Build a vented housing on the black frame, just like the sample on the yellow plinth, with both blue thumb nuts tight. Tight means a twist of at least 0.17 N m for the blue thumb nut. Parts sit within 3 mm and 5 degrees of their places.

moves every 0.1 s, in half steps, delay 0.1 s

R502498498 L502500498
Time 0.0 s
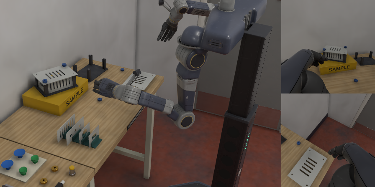C533 R535713727452584475518537591096t515488623i521606624m504606625r487607622l472604602e623678747 L475722604498569572589534470096t515512623i521394624m504394625r487393622l472396602e556741582

R502504498 L502504498
R502518498e500520500 L502518498e500518500
R502536498e500536500 L502536498e500536500
R502544498e500544500 L502546500e500544500
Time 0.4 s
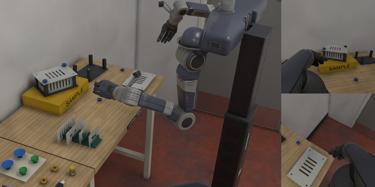C533 R536716727452584475518537591096t515488623i521606624m504606625r487607622l472604602e623679747 L475725604498569572589534470096t515512623i521394624m504394625r487393622l472396602e556742582

R500542500e498544500 L500542500e500542500
R500534498e498538500 L500534498e496540498
R502518498e498522502 L502518498e494528498
hold
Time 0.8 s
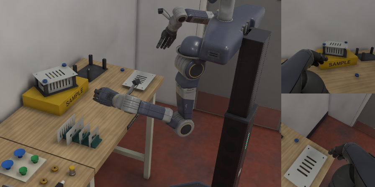C533 R535725727452584475518537591096t515488623i521606624m504606625r487607622l472604602e623689747 L475734605499569572589533470096t515512623i521394624m504394625r487393622l472396602e556752582

hold
hold
hold
R496502492500498500500t500501500i500499500m500499500r500499500 L502500492498498502500
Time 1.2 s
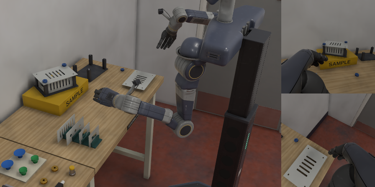C533 R535725727452584475518537591096t515488623i521606624m504606625r487607622l472604602e623689747 L475734605499569572589534470096t515512623i521394624m504394625r487393622l472396602e556753582

R473512464504488504500t500509501i500491501m500491500r500491500l500493504 L505500462492492508500
R451520433506478506500t500511501i500487501m500488500r500488500l500491505 L509498430484484514500
R439524419508474506500t500515501i500486501m500488500r500488500l501491504e414506503 L511498416480482518500
R437524417508474506500t500513500i500488500m500488500r500488500l501490504e410502499 L511500416480482518500
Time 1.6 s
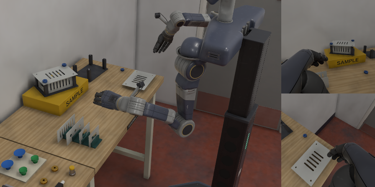C533 R528728717453584472506535594083t515497624i521595625m504597625r488597622l472597606e616691748 L476734594487574566589538474096t515512623i521394624m504394625r487393622l472396602e557753583

R439524419508474508500t500513500i500489500m500488500r500488500l500492503e412508491 L511500416480480518500
R439526419508474508500t500513500i500489500m500488500r500488500l500487502e412512485 L511498418480480518500
R439524419506474508500t500513500i500488500m500488500r500488500l500487500e416512481 L513498418480482518500
R439524421506474508500t500510500i500488500m500488500r500488500l500490499e418508475 L513500418478482518500
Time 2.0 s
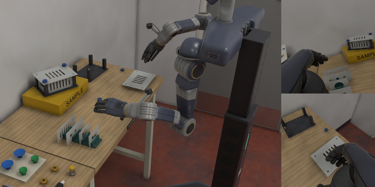C533 R516733701454583469488529595057t515511624i521582626m504584625r488584622l472587610e596693746 L477734578470580552587546480096t515512623i521394624m504394625r487393622l472396602e558753584

R441524421508474508500t500509500i500487500m500488500r500488500l500491499e420508469 L511500418478482518500
R441524419508474508500t500509500i500487500m500488500r500488500l500488500e421510463 L511498420480482518500
R439524419508474508500t500509500i500494500m500489500r500492500l500488500e425508461 L511500420480480518500
R439524421506474506500t500508500i500495500m500495500r500494500l500495500e431508457 L511502420480480518500
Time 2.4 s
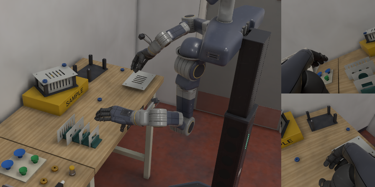C533 R502739683456583464467522592029t515523625i521567626m504569626r488569622l472572609e578694739 L479734559452581534582555484096t515512623i521394624m504394625r487393622l472396602e558753585

R439524421506474506500t500504500m500496500r500496500l500497500e435506455 L511500420480480518500
R439524421508474508500t500500499m500499500e439506453 L509500424482482516500
R439524421508474508500t500504499i500496499m500497500e443508449 L507500454488490510500
R439524423506474508500t500502500i500500499m500499500e447506445
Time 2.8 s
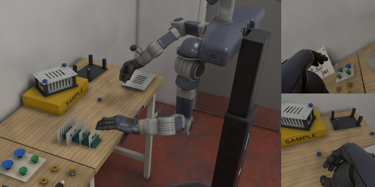C533 R488745665460583461448515584017t515530624i521562626m504562626r488562622l472565609e562696728 L480734541438577514576564487096t515512623i521394624m504394625r487393622l472396602e557753584

R439524423506474508500i500501500e451506443 L502498500
R439524423508474508500m500501500e453506439
R439524423508474508500e459506439
R441522423506474508500e461502435
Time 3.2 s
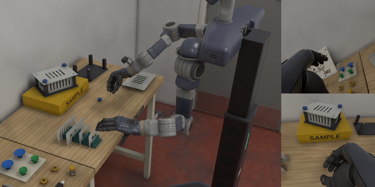C533 R472751644465583457430507571015t515532624i521562626m504562626r488562622l472564609e551697715 L481734539437577511575564486096t515512623i521394624m504394625r487393622l472396602e557753584

R445520429506476508500
R451516439506478506500
R471508464504488504500
R492502492
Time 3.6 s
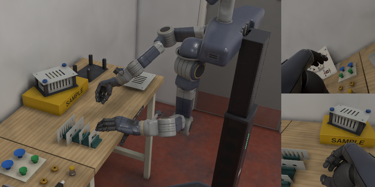C533 R461756629469584456418500558015t515532624i521562626m504562626r488562622l472564609e544698701 L480734538437577512575564486096t515512623i521394624m504394625r487393622l472396602e557753584

R502498504498500502500
hold
hold
hold
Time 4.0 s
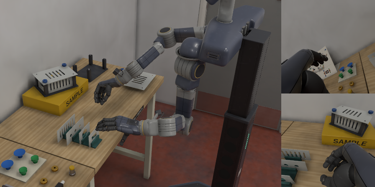C533 R460756629469584455418500557015t515532624i521562626m504562626r488562622l472564609e543699699 L481734539437577512575564486096t515512623i521394624m504394625r487393622l472396602e557753584

hold
L504498500
R504498502
hold
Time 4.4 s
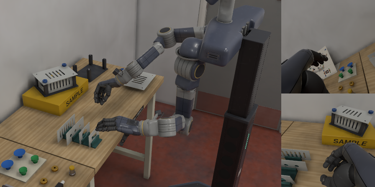C533 R460756629469584455418500557015t515532624i521562626m504562626r488562622l472564609e543699699 L481734538437577512575564486096t515512623i521394624m504394625r487393622l472396602e557753584

hold
L504498500
hold
B503500503
B512501511
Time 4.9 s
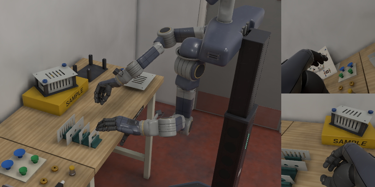C533 R460756629469584455418500557015t515532624i521562626m504562626r488562622l472564609e543699700 L481734538437577512575564487096t515512623i521394624m504394625r487393622l472396602e557753584

B523503521
R496502504 B534505531
B543507539
B549508544
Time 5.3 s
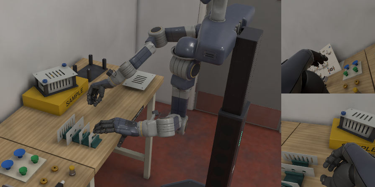C533 R450755623472584453414500551015t515532624i521562626m504562626r488562622l472564609e530699699 L477734534436576507576565492096t515512623i521394624m504394625r487393622l472396602e551753585

B550508546
B547507544
B542507539
B534505532
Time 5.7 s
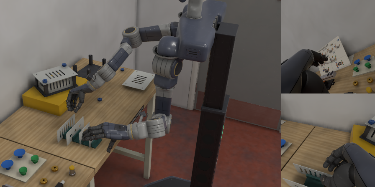C533 R431756611478584450408500540015t515532624i521562626m504562626r488562622l472564609e499699696 L468735526436577499577564501096t515512623i521394624m504394625r487393622l472396602e535753585

B523503522
B511502510
hold
hold
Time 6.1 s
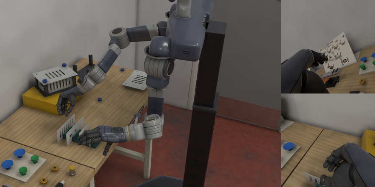C533 R422756602482584448406500534015t515532624i521562626m504562626r488562622l472564609e483699693 L465734520436577495576564507096t515512623i521394624m504394625r487393622l472396602e527753585

hold
hold
hold
hold
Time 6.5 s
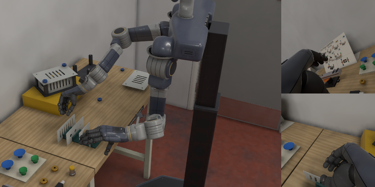C533 R423756603481584448406500534015t515532624i521562626m504562626r488562622l472564609e484699692 L466734520436577495576564507096t515512623i521394624m504394625r487393622l472396602e527753585

hold
hold
hold
R504518502
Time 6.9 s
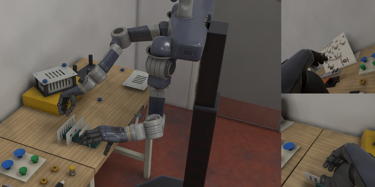C533 R422756602481584448406500534015t515532624i521562626m504562626r488562622l472564609e484699692 L466734520436577495576564507096t515512623i521394624m504394625r487393622l472396602e527753585

R502536502
R502542502
R502542504
R504542502e506516492
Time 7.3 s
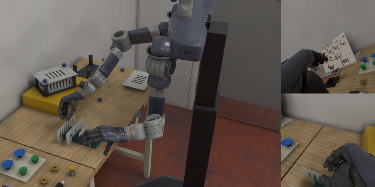C533 R422762603482584448406500534015t515532624i521562626m504562626r488562622l472564609e485703692 L466734520436577495576564507096t515512623i521394624m504394625r487393622l472396602e527753585

R506538502
R504522502
hold
hold
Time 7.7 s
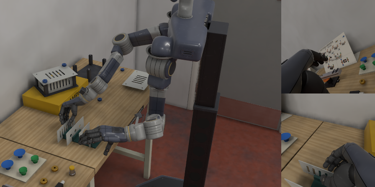C533 R423770603482584448406500534015t515532624i521562626m504562626r488562622l472564609e486706690 L466734520436577495576564507096t515512623i521394624m504394625r487393622l472396602e527753585

Rt500504500i500495500m500495500r500495500l500496500
Rt500505500i500494500m500494500l500495500
Rt500505500i500494500r500494500l500495500
Rt500505500i500494500m500494500r500494500l500495500
Rt500504500i500494500m500494500r500494500l500495500
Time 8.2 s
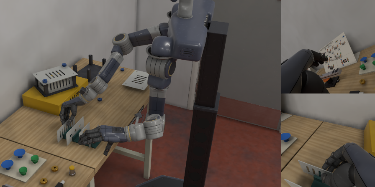C533 R423770603482584448406500534007t515536624i521558626m504557626r488558622l472560609e486706690 L466734520436577495576564507096t515512623i521394624m504394625r487393622l472396602e527753585

Rt500504500l500495500
Rt500501499i500497499m500499499r500496500l501494500
Rt500507497i500496498m500499498r500495500l501494500
Rt501512495i499494497m500497498r500498499
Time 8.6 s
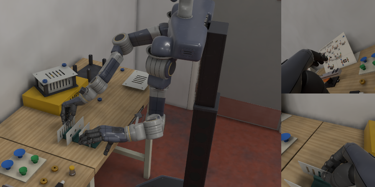C533 R423770603481584448406500534000t515538625i521553626m504552626r487552622l472555609e486706690 L466734520436577495576564507096t515512623i521394624m504394625r487393622l472396602e527753585

Rt501516494i499492497r501496498
Rt501515495i499493497r501496498
Rt501514495r501497498
hold
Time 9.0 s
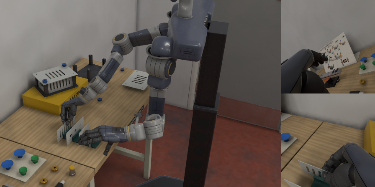C533 R423770603481584448406500534000t515540624i521552625m504552625r487551622l472550609e486706690 L466734520436577495576564507096t515512623i521394624m504394625r487393622l472396602e527753585

R502486502r501496498
R502464502r500497499
R502440502e490470510
R504426500e488462512
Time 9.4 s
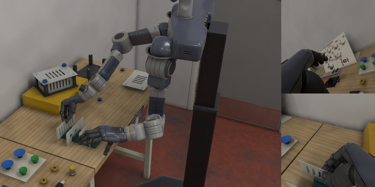C533 R422765603481584448406500534000t515540624i521552625m504552625r487551622l473550609e486705691 L466734520436577495576564507096t515512623i521394624m504394625r487393622l472396602e527753585

R504436502e490468508
R502468502
hold
hold
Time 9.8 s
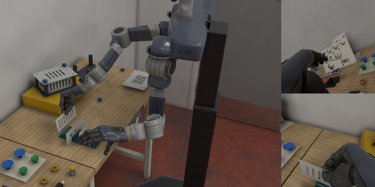C533 R423755603481584448406500534000t515541624i521553626m504552625r487550622l473549609e484698693 L466734520436577495576564507096t515512623i521394624m504394625r487393622l472396602e527753585

hold
Rt501511496r501498499e504514500
Rt501510496e512538502
Rt501509497i500493498m500499499e520556500
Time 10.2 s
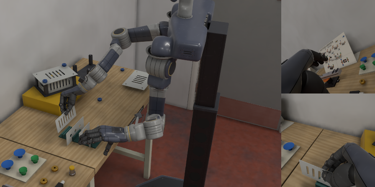C533 R423755603482584448406500534000t515540624i521553626m504552625r487550622l473549609e484700693 L466734520436577495576564507096t515512623i521394624m504394625r487393622l472396602e527753585

Re524560496
Rt500508498r500499499e526558492
R504498500e526556488
Ri499494498e528552484
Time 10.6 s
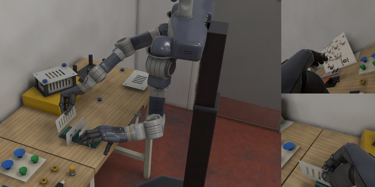C533 R423755603482584449406500534000t515540624i522553626m504552625r488550621l473549609e489712693 L466734520436577495576564507096t515512623i521394624m504394625r487393622l472396602e527753585

Rm500499500e530550482
Rr500499500e530546480
Re530542476
R502498502t500508497e532538474
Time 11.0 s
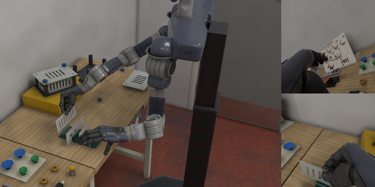C533 R423755603482584448406500534000t515540624i521553626m504552625r487550621l473549609e495723689 L466734520436577495576564507096t515512623i521394624m504394625r487393622l472396602e527753585

Re532536470
Re532534470
Re529528468
R508498510e532528478
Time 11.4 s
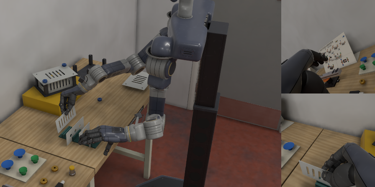C533 R423755603482584448406500534000t515540624i521553626m504552625r487550622l473549609e503731683 L466734520436577495576564507096t515512623i521394624m504394625r487393622l472396602e527753585

R525494548e542536513
R541490585502502502500e553544545
R550488601
R552490601502502502500
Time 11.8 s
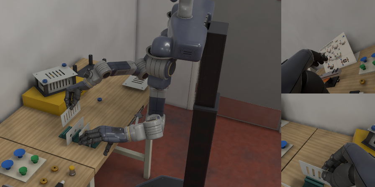C533 R428754615480584449406499534000t515540624i521553626m504552625r487550622l473549609e512739685 L466734520436577495576564507096t515512623i521394624m504394625r487393622l472396602e527753585

R548490599
R542490599502500502500
R536488603502500502500
R532490606502502500500
